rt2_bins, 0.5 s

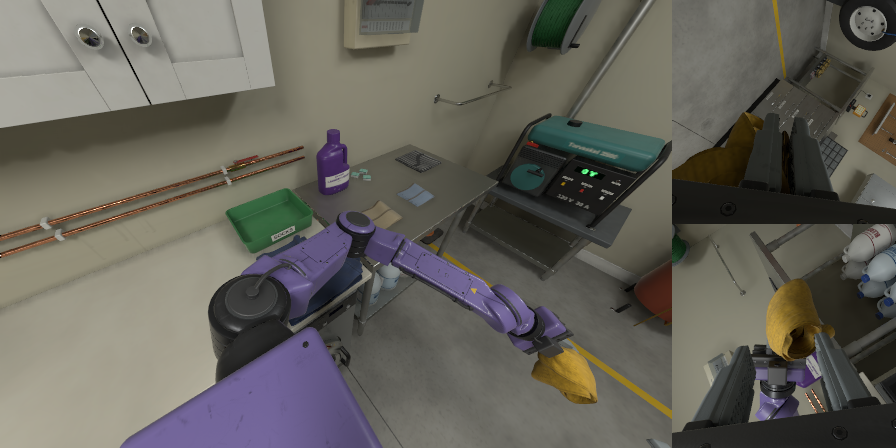R 511 -188 153, 63 75 -21, -37 6 -93, 52. L 614 -56 129, 60 -61 -51, 52 -18 83, 11. Base. Head 57 43. Camera 95 69 669, 39 62 -68, 84 -54 0

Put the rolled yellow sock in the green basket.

0 128 128 128 128 128 128 0 146 212 145 130 128 153 238 128 128 128 128 128
